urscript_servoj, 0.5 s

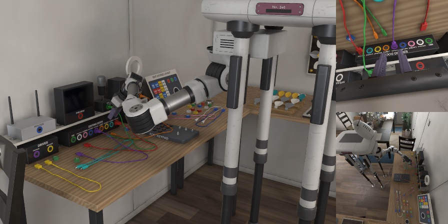R joints -64 69 89 119 -43 -81 -57, 785 34 129, 57 4 -82, -8 100 -1, 28. Torso joints 663. Base. Camera -345 1243 665, 53 -79 -30, -83 -56 1
servoj([-1.1234, 1.2012, 1.5517, 2.0781, -0.7513, -1.4201, -0.9903])
rq_move(190)
set_torso([0.663])
set_base([0.000, 0.000, 0.0000])

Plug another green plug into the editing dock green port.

servoj([-0.9774, 1.1344, 1.5941, 1.9086, -0.6106, -1.4206, -1.1323])
set_base([0.000, 0.000, 0.0001])
